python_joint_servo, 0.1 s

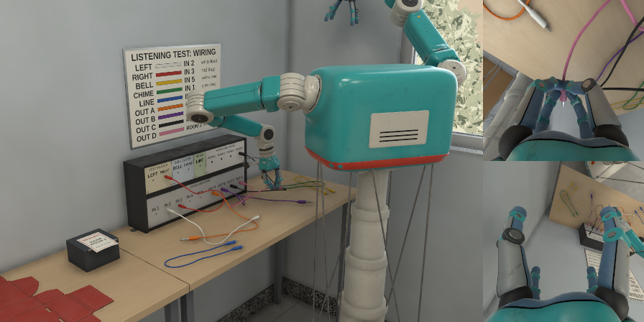R joints 136 27 -87 28 124 -115 -62, 480 -90 1488, 14 10 -98, -17 98 7, 126, tips 0 -73 123, 72 0 123, 0 72 123, -72 0 123. L joints 52 69 -86 127 63 -57 -70, 292 251 877, -2 -18 -98, 81 57 -12, 7, tips 0 6 120, 7 0 121, 0 -14 123, -14 0 123. Torso joints 549. Base. Camera -1316 776 1485, 93 -23 -29, -24 -97 -1
right.servo_j([2.368, 0.474, -1.525, 0.487, 2.160, -2.003, -1.083])
right.gripper.move(0.126)
right.move_thumb(0.000, -0.073, 0.123)
right.move_index(0.072, 0.000, 0.123)
right.move_middle(0.000, 0.072, 0.123)
right.move_ring(-0.072, 0.000, 0.123)
left.servo_j([0.908, 1.199, -1.509, 2.222, 1.105, -0.995, -1.226])
left.gripper.move(0.007)
left.move_thumb(0.000, 0.006, 0.120)
left.move_index(0.007, 0.000, 0.121)
left.move_middle(0.000, -0.014, 0.123)
left.move_ring(-0.014, 0.000, 0.123)
torso.move(0.549)
base.move(0.000, 0.000, 0.000)

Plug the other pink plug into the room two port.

right.servo_j([2.368, 0.475, -1.525, 0.491, 2.160, -2.002, -1.081])
left.servo_j([0.881, 1.282, -1.416, 2.314, 1.087, -1.040, -0.833])
left.gripper.move(0.000)
left.move_thumb(0.000, -0.015, 0.103)
left.move_index(-0.025, 0.000, 0.091)
left.move_middle(0.000, 0.023, 0.091)
left.move_ring(0.024, 0.000, 0.090)
